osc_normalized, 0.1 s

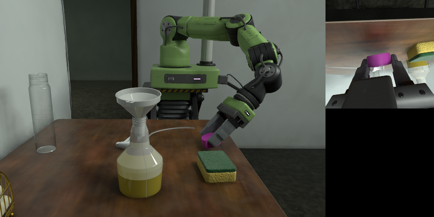R 521 78 35, 15 -70 -70, 98 22 0, 49. Camera 1187 -51 285, -97 0 -25, 0 100 1

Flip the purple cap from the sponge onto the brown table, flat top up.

[0.001, 0.003, -0.016, -0.081, -0.020, 0.018, 0.04]
